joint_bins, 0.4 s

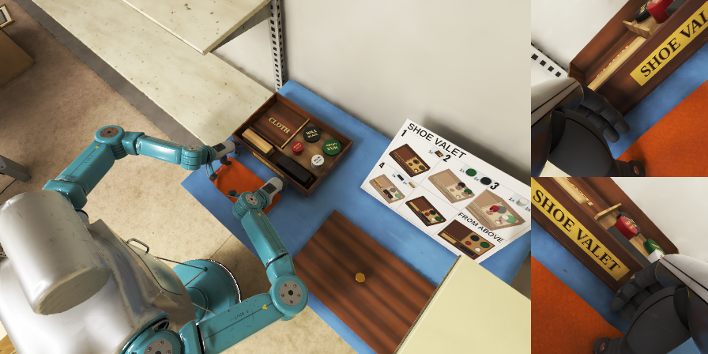R joints 81 28 -87 99 24 -75 81, 604 -85 20, 15 0 -99, 99 -1 15, 34, tips 15 22 124, 21 71 125, 4 72 125. L joints 78 38 -84 103 25 -70 75, 606 145 20, 15 0 -99, -99 0 -15, 34, tips 15 -22 124, 21 -72 125, 4 -72 125. Torso joints 198. Base. Camera 379 -382 987, 23 35 -91, 67 -74 -11

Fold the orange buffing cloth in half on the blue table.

131 128 131 130 132 125 126 91 128 128 128 128 128 128 128 128 128 131 128 130 130 132 125 126 92 128 128 128 128 128 128 128 128 128 128 128 128 128
